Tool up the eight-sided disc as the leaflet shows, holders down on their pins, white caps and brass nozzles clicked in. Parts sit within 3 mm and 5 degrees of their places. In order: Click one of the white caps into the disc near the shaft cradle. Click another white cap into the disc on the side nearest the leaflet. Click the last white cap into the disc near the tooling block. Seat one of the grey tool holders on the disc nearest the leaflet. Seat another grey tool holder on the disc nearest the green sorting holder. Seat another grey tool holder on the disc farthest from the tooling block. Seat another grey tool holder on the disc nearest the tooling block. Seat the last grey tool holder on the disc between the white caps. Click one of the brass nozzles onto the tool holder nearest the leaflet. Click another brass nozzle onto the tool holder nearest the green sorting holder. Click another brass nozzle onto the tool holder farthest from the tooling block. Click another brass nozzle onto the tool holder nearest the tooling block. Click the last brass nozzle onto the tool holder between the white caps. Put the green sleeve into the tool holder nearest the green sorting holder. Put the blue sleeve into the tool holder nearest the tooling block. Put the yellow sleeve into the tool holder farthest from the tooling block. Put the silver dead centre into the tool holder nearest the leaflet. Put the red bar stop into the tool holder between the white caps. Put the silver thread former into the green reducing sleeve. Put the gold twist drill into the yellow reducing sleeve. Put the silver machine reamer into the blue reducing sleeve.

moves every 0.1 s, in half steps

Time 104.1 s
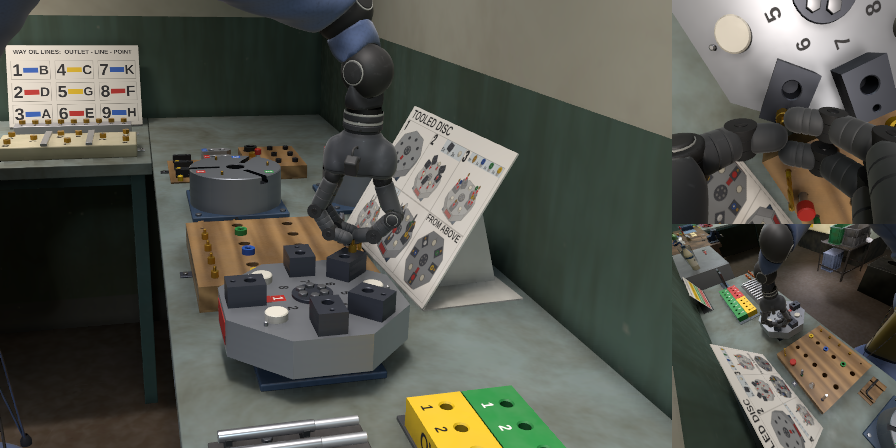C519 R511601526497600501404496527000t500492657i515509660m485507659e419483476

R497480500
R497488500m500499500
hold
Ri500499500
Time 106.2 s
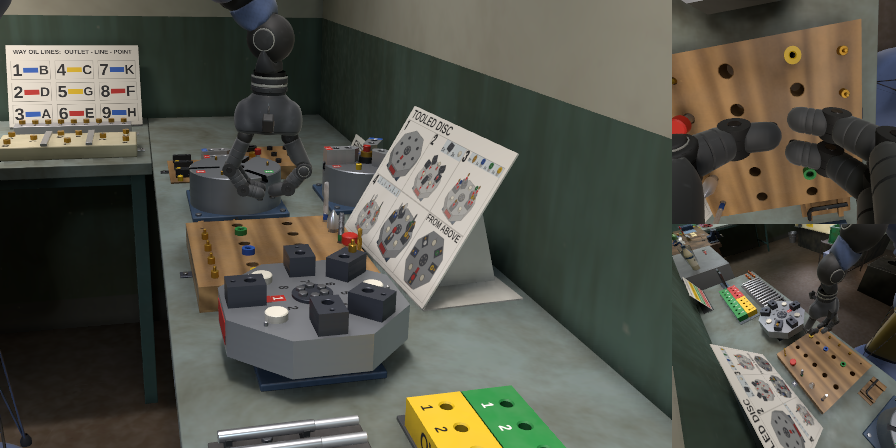C519 R472595562498600499400498497003t500486658i515512660m485512660e411474478

R419518571503484503500
R421520571501482501500
R421526571501482501500
R423532570501484501500
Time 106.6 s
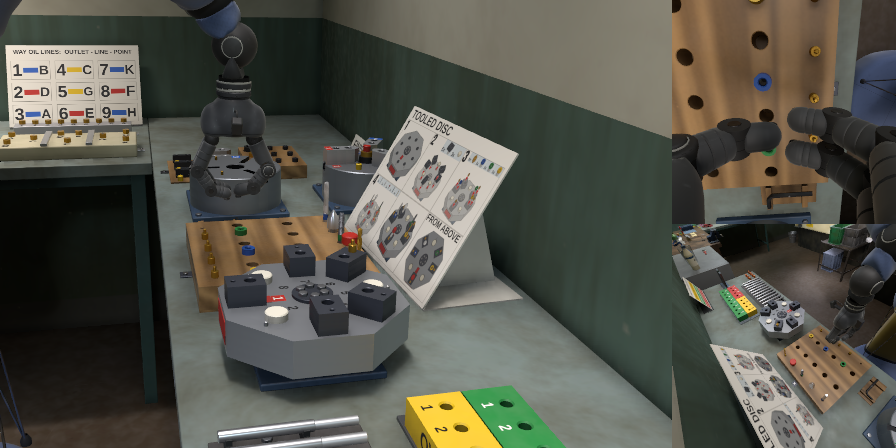C519 R455601577497600498401497484003t500486658i515512660m485512660e415472484

R427542566501486501500
R433552560504486502500
R448562547504490502500
R465564530503494503500
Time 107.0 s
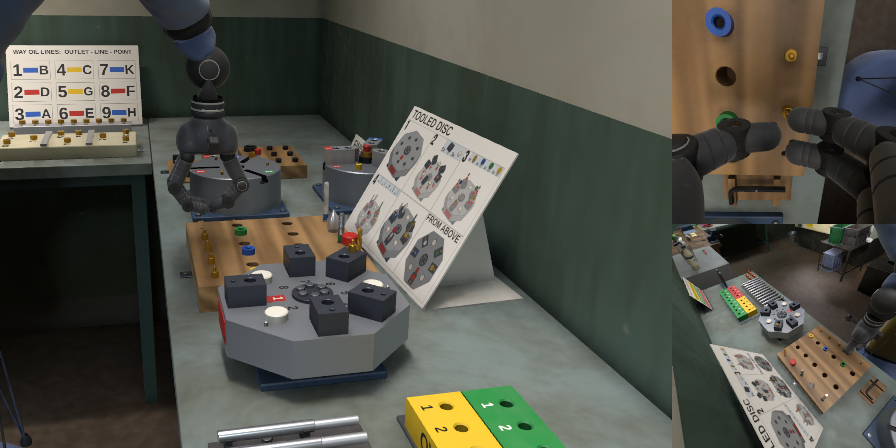C519 R443613588497600498403497476003t500486658i515512660m485512660e424472494

R481552515501496501500
R491534505
R496514501
hold
